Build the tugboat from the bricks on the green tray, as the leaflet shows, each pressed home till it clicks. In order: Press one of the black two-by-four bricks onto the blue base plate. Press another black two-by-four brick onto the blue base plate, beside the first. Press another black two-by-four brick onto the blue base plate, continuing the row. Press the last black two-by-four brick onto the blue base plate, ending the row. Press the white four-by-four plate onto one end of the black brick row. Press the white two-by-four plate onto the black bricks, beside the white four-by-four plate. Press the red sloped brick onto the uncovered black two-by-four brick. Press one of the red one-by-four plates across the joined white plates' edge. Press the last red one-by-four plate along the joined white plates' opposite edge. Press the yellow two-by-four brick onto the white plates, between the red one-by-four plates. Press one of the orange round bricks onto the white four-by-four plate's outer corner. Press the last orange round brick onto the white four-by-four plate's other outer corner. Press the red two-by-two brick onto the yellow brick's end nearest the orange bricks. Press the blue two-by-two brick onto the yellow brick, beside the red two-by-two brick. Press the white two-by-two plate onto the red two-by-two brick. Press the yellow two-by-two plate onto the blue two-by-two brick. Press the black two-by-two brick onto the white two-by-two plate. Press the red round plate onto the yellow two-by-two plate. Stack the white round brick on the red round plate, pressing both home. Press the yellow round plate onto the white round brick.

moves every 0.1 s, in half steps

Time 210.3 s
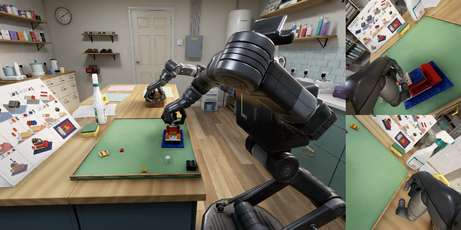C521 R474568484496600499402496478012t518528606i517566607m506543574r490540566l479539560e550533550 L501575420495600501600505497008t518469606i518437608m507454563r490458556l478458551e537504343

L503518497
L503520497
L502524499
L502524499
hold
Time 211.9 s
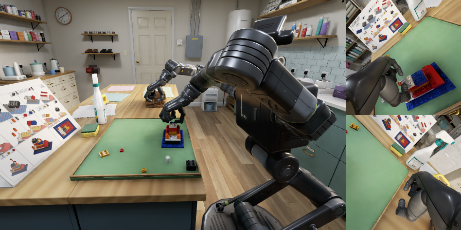C521 R474568484496600499402496478012t518528606i517566607m506543574r490540566l479539560e550533550 L499572419496600500600504499012t517472605i518434607m507455564r490458557l478459551e538503342

L429486468500480500500t500501501m500500506r500501506l501502505
L410496460500474500500m500500506r500500504e489512506
L396508456500470500500m500501505r500500503l500500502e485516513
L391514456500468503500m500501504r500500502l500500502
L388522452500466503500r500500502
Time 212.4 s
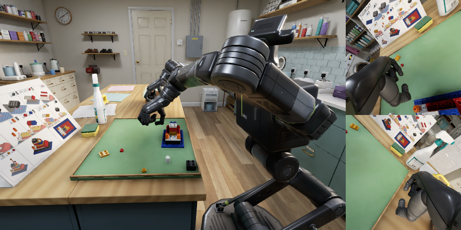C521 R474568484496600499402496479012t518528606i517566607m506543574r490540566l479539560e550533550 L476572409496600499598504521012t517473606i518434607m507456573r490460563l478461556e535507344

L387526451498466501500r500500502
L387530451500468500500r500500502l501500502e469542538
L388532452501468502500r500500502
L397532458500470503500
L410532460500472503500l500500501
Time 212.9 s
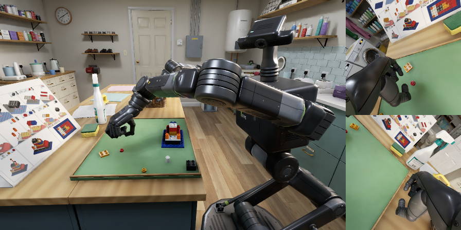C521 R474568484496600499402496479012t518528606i517566607m506543574r490540566l479539560e550533550 L449580397497600498588503547012t517473606i518434607m507456574r490460566l479461559e527518353

L426528467500478503500
L441526473500482503500
L460520483500488503500
L477516491
L491508495
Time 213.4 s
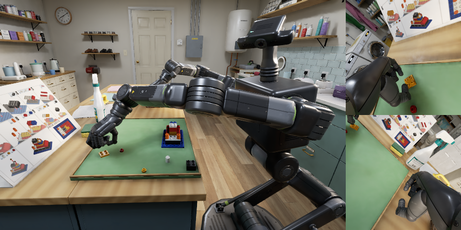C521 R474568484496600499402496479012t518528606i517566607m506543574r490540566l479539560e550533550 L435586391497600498581504559012t517473606i518434607m507456574r490460566l479461559e523528362

hold
L502498496500498500500
hold
hold
L503498500
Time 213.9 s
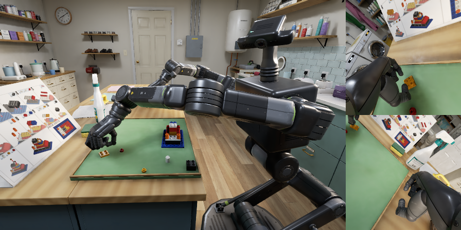C521 R474568484496600499402496479012t518528606i517566607m506543574r490540566l479539560e550533550 L434587391497600497580504559012t517473606i518434607m507456574r490460566l479461559e522529362

hold
hold
L503508497
L504520499500502503500e498504501
L503528497
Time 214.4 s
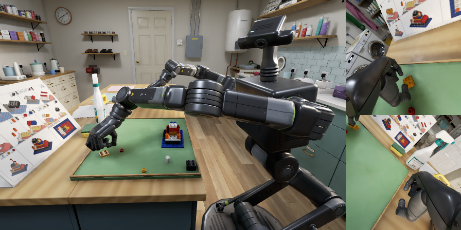C521 R474568484496600499402496479012t518528606i517566607m506543574r490540566l479539560e550533550 L435589391496600497581505559012t517473606i518434607m507456574r490460566l479461560e522530362

L502524499
L502520499
L502512499
L503504497
L503502497
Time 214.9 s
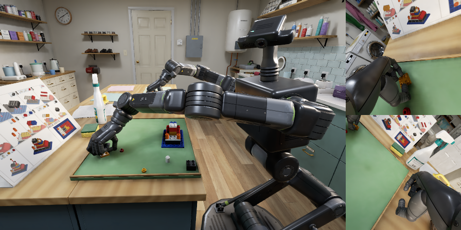C521 R474568484496600499402496479012t518528606i517566607m506543574r490540566l479539560e550533550 L435593391496600497581505559012t517472606i518434607m507456574r490460566l479461560e522531362

Lt500500501
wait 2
Lt500496501i500505501
hold
Li500505500
Lt500502500i500501499
Lt501498499i501504498m500500499r500500499l500500499
Lt501495498i501507497m500500497r500500497l501500497
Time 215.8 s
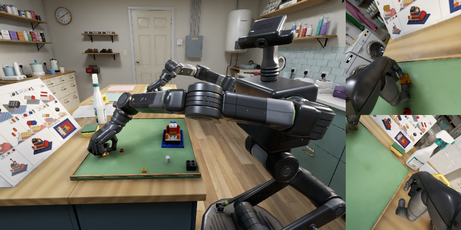C521 R474568484496600499402496478012t518528606i517566607m506543574r490540566l479539560e550533550 L434593391496600497581505559008t517470606i518438608m507456574r490460566l479461559e522532362

Lt501492497i502508496
Lm500500497r500500497l501499497
Lt501492497i502510496m500500497r500500497l501500497
Lm500500497l500500498
Lm500500497r500500497l500500498
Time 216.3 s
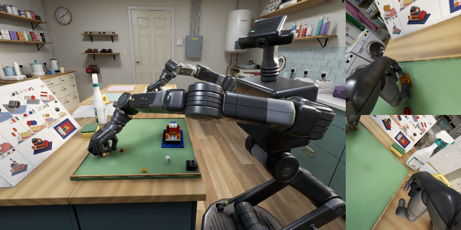C521 R474568484496600499402496478012t518528606i517566607m506543574r490540566l479539560e550533550 L435593391496600497581505559008t518470606i518438608m507456569r490460561l479461555e522531362

hold
Lm500500497r500499497l500499498
L503500500
L507490502m500500497l500499498
L515476506502504499500r500499498
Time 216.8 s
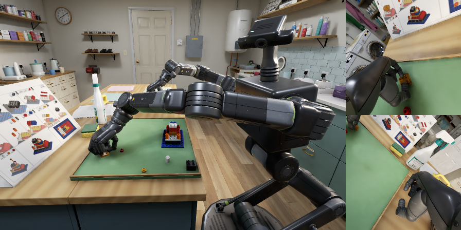C521 R474568484496600499402496478012t518528606i517566607m506543574r490540566l479539560e550533550 L435592392496600497581505559007t518470607i518438609m507456564r490459557l478459552e522531362

L531460516500508500500t500493497i501508496m500499498l500499499
L550450523500512500500t500496498i500506497r499499499
L571446535500518500500t500497498i500505497r499499500e517444470
Re499500498 L585446544502524499500t500496498e524438467
L601446554500528497500t500495497i501506496r500499500e527440467
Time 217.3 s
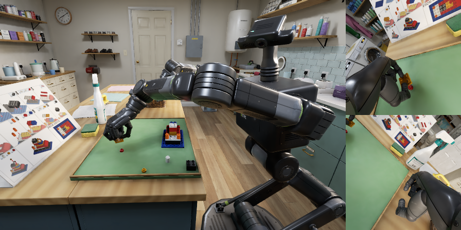C521 R474568484496600499402496479012t518528606i517566607m506543574r490540566l479539560e550533550 L450581400496600498589505546008t517469607i518438608m507455563r490458556l478459551e526519355

L612446558500530497500t500494497i501507496e530442470
L618450561500532500500t501493496i502508496e531444477
L621454561500534500500t501492496i502509496
L623460564500534497500
L620466564500532497500t500492496
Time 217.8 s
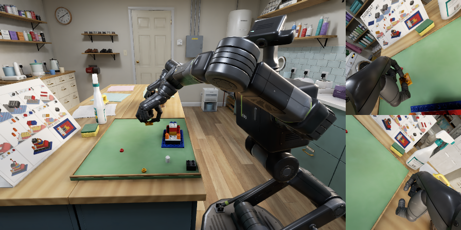C521 R474568484496600499402496478012t518528606i517566607m506543574r490540566l479539560e550533550 L479570416495600499598505520008t518469607i518438609m507455563r490457556l478459551e534506349

L612476560500530497500e518468506
L606484555500530497500e515472511
L587498545500524497500e507484515
L568512535502518499500e500494516
L541522521502512499500
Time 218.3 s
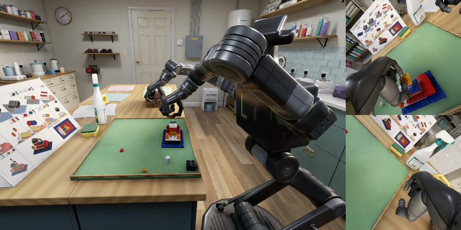C521 R474568484496600499402496478012t518528606i517566607m506543574r490540566l479539560e550533550 L500569428496600500600504500008t518469607i518438609m507455563r490457556l478459551e536501351

L522520511
L510514502
hold
hold
hold
L502504496500504500500
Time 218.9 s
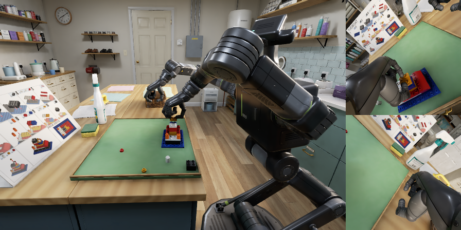C521 R474568484496600499402496478012t518528606i517566607m506543574r490540566l479539560e550533550 L501572429496600500600504499008t518469607i518438609m507455563r490457556l478459551e536501352

L499510493500506500500
L501512492
L502510493t500495497i501507496
L501506494t500497498i501505497
L497502497
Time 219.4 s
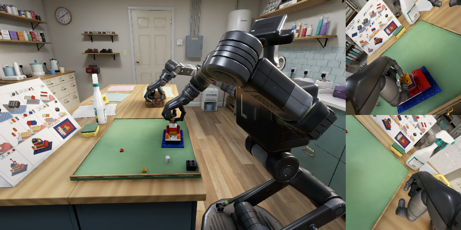C521 R474568484496600499402496478012t518528606i517566607m506543574r490540566l479539560e550533550 L501574428496600500600504496008t518469607i518438608m507455563r490457556l478459551e535503351

L502498496m500500501l500500501
L506498495r500500501
L503500495
L498500494
L501500494
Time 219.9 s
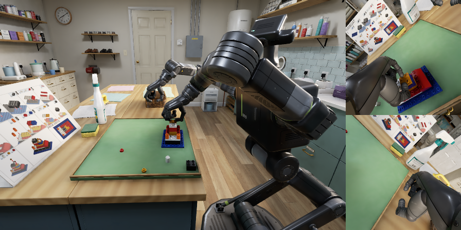C521 R474568484496600499402496479012t518528606i517566607m506543574r490540566l479539560e550533550 L501575427497600500600503496008t518469607i518438608m507455564r490457557l478459552e535503350

L506498495
L506500498
L501500502i500505498l501500500
L501504502
L501510502t500496498i501506498
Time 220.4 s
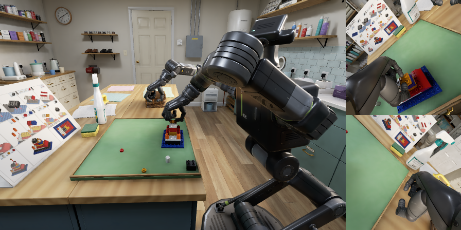C521 R474568484496600499402496478012t518528606i517566607m506543574r490540566l479539560e550533550 L501575427496600501600504496008t517469606i518438608m507455564r490457557l478459552e535503350

L500514500t500495497i501507497r500500499
L500518500m500500499l500500499
L500518500t501493497i502508496
L500522500i502509496
Lt501492497i502510496
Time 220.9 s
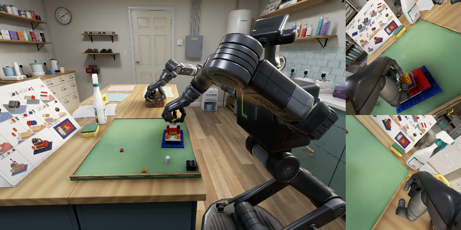C521 R475568484496600499402496478012t518528606i517566607m506543574r490540566l479539560e550533550 L501576427496600501600505496008t517469605i518437607m507455563r490457556l478459551e534504350

Lr500499499
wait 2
L500514500t501496499i501505499
L500508500t501500500i500501500
L500502500t500501500i500499500r500501500
L500498500t500502500i500498500
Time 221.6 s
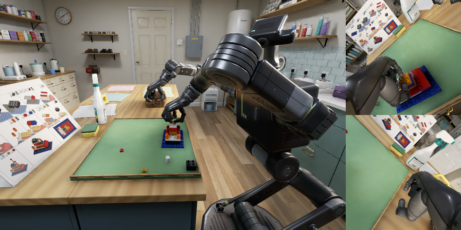C521 R474568484496600499402496479012t518528606i517566607m506543574r490540566l479539560e550533550 L501576427497600501600503496009t517470605i518437607m507455563r490457556l478458551e534504350

L500496500t500503500i500497500
L502494499
L503484495498502501500e509488498
L507476489498508501500m500501504r500500503l500501501e513486484
L509472477501518502500t500500501m500500506r500501504l501502505e518492459
